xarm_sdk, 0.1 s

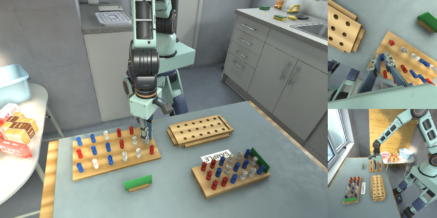R 406 -312 51, 0 0 -100, 51 -86 0, 13. Base. Camera 828 -549 563, -63 46 -63, 56 83 4
arm.set_servo_cartesian([406.4, -311.6, 50.8, 179.7, -0.1, 30.7])
arm.set_gripper_position(80)
base.move(0.0, 0.0, 0.0)

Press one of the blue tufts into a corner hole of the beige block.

arm.set_servo_cartesian([406.4, -311.6, 65.8, 179.7, -0.2, 30.7])
arm.set_gripper_position(1)
base.move(0.0, 0.1, 0.0)
